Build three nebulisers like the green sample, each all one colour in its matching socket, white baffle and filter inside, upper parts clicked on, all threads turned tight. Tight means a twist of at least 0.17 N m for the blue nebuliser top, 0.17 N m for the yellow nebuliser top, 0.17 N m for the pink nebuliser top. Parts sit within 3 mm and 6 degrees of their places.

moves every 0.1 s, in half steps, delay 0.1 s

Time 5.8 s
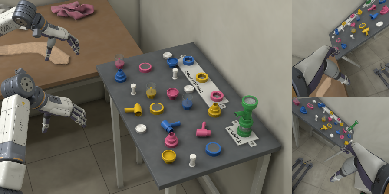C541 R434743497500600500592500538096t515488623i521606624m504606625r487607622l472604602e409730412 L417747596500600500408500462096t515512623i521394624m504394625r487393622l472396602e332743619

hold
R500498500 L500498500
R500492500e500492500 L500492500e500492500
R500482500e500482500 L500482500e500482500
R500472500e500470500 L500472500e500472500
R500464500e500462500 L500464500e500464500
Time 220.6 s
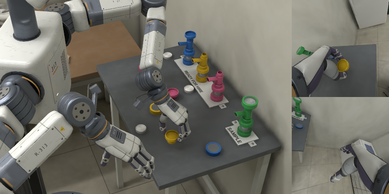C541 R487715433500600500599500487096t515488623i521606624m504606625r487607622l472604602e404696384 L523773519499600500413500548042t515487624i524429626m507430625r490459566l479461559e503695609

L537468609500492500500t501484498i499508499m499510498r500500497e446472598
L536468606500492500500i499508499r500500497l501500498e443476587
L537466609502492501500m500510497l501499498
L535466608502492501500t500484498r500500497l501499498
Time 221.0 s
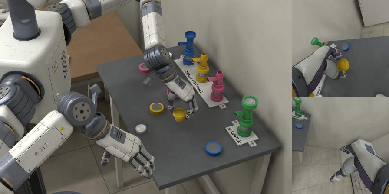C541 R487715433500600500599500487096t515488623i521606624m504606625r487607622l472604602e404696384 L531766543500600499410500543041t516486624i524429626m506431626r490460562l479460556e490688633

L536466606500492500500
L536468606500492500500r500500497l500500498e433492565
L537468609500492500500e432492558
L537466609502492501500m500508497r499499498l500500498
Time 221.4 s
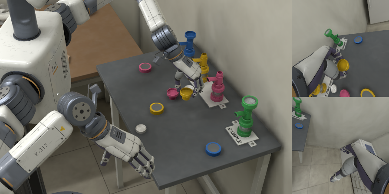C541 R487715433500600500599500487096t515488623i521606624m504606625r487607622l472604602e404696385 L537760561500600499408500538041t516486625i523430626m506431626r491460559l479460554e480687643

L536466606502490501500
L536466606501490498500
L537468609501492498500r500499499l500499499
L536466610500492500500e455506527
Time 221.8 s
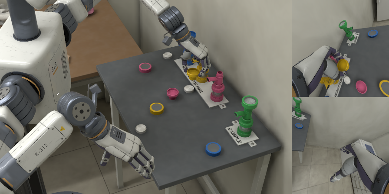C541 R487715433500600500599500487096t515488623i521606624m504606625r487607622l472604602e404697384 L545752585500600500405500532041t515486625i523430626m506431625r490459557l479459552e465689654

L535468608502492501500e463502520
L536472606500492500500r500499499e470504515
L534488598e477508512
L532502590
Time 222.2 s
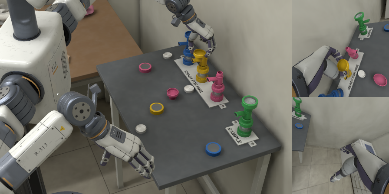C541 R487715433500600500599500487096t515488623i521606624m504606625r487607622l472604602e404696385 L552747607500600499404500527041t515486625i523430626m506431625r490458556l478459551e459690658

L521518560503498499500
L509526528
L503520506
L500510500500500500500
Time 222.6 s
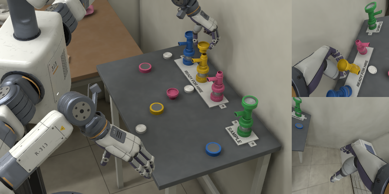C541 R487715433500600500599500487096t515488623i521606624m504606625r487607622l472604602e404696385 L555750617500600500403500526041t515486625i523430626m506431625r490458556l478458551e458691658

hold
hold
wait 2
Lt499483497
hold
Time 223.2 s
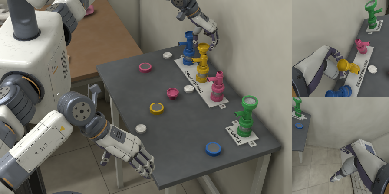C541 R487715433500600500599500487096t515488623i521606624m504606625r487607622l472604602e404696385 L555751617500600500403500526041t515486625i523430626m506431625r490458556l478458551e458691658

hold
hold
L503500499501500498500
L504500498
